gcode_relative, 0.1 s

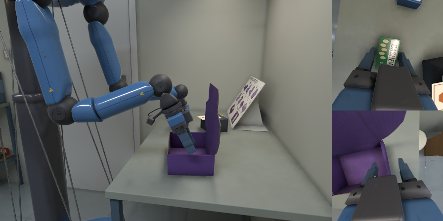R 537 -158 116, 44 1 -90, 4 -100 0, 60. L 471 395 21, -2 41 -91, 100 6 0, 68. Base. Camera 544 -873 412, -12 96 -24, 99 12 0

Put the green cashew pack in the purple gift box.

T2 G91 G1 X0.0 Y0.0 Z0.0 A0.0 B0.0 C0.0 S66.9
